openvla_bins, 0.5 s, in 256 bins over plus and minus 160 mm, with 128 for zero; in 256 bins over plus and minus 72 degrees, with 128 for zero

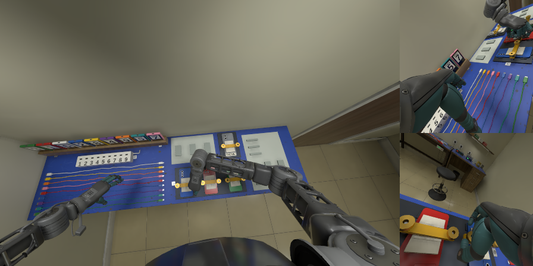R -14 291 764, -1 37 93, -24 90 -36, 22, tips 17 21 106, 17 73 107, 6 43 74, -10 40 66. L -423 283 650, 0 37 93, -44 84 -33, 96, tips 15 12 123, 21 -106 124, 4 -106 125, -13 -107 122. Base. Head -9 69. Camera 864, 0 -36 -93

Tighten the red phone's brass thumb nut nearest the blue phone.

148 130 139 128 121 113 60 128 128 128 128 128 128 128 128 128 128 128 128 128 128 128 128 128 128 255 128 128 128 128 128 128 128 128 128 128 128 128 128 128 128 128 128
